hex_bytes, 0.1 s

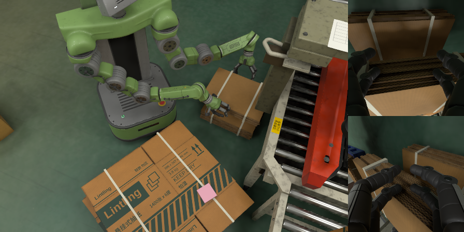R 278 1389 840, 69 71 -14, -63 69 36, 13, tips 18 -15 147, 18 14 147, -18 14 147, -18 -16 147. L 429 1393 1119, -2 94 -35, 86 -16 -49, 97, tips 18 57 147, 18 -57 147, -18 -54 147, -18 57 147. Camera 1671, -2 86 51, 100 2 0

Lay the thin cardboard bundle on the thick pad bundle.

7A682883F81A7ED7F0E5480080080080080080080080080080080080086A7F181F8008008003B5800800800800800800800800800800800800
